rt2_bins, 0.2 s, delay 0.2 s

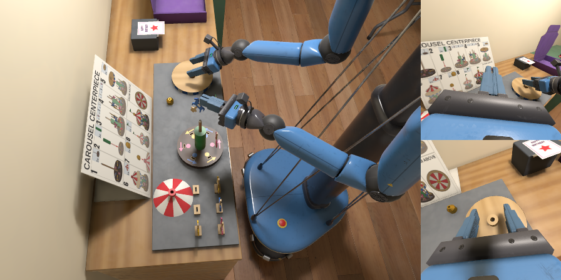R 492 -362 82, 80 -18 -58, -22 -98 0, 56. L 466 -72 265, 83 -55 -12, -56 -81 -14, 3. Base. Camera 515 499 1090, -6 -46 -88, -100 8 3

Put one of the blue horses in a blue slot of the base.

0 128 128 128 128 128 128 104 126 127 90 141 161 136 255 128 128 128
